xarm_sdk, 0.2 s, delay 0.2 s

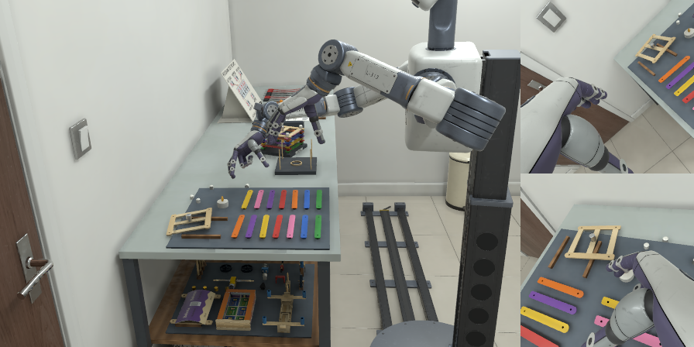R 627 33 137, -36 63 -69, 93 26 -25, 96, tips 15 -12 123, 24 105 124, 6 106 125, -10 40 66, -21 39 60. L 374 388 368, 0 0 -100, -100 0 0, 96, tips 15 12 123, 21 -106 124, 4 -106 125, -13 -107 122, -28 -104 102. Base. Camera 85 1572 761, 29 -88 -37, -96 -29 -6
right.set_servo_cartesian([627.1, 33.5, 136.9, -160.2, -43.1, 91.6])
right.set_gripper_position(850)
right.move_thumb(15.1, -12.3, 123.0)
right.move_index(23.9, 105.4, 124.4)
right.move_middle(5.9, 106.3, 125.3)
right.move_ring(-10.0, 40.1, 66.0)
right.move_little(-21.1, 38.6, 59.8)
left.set_servo_cartesian([374.2, 388.1, 367.8, 180.0, 0.0, -90.0])
left.set_gripper_position(850)
left.move_thumb(15.1, 12.0, 123.1)
left.move_index(21.1, -105.7, 124.2)
left.move_middle(4.0, -106.2, 125.3)
left.move_ring(-12.5, -106.9, 121.5)
left.move_little(-28.1, -104.4, 102.2)
base.move(0.0, 0.0, 0.0)

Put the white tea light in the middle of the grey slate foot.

right.set_servo_cartesian([677.3, 61.1, 147.5, -173.1, -19.4, 105.2])
right.move_thumb(14.9, -12.0, 123.1)
right.move_index(23.6, 105.5, 124.3)
right.move_middle(5.4, 106.3, 125.3)
right.move_ring(-10.1, 40.0, 66.7)
right.move_little(-20.8, 38.6, 59.6)
left.set_servo_cartesian([374.0, 388.1, 367.7, 180.0, 0.0, -90.0])
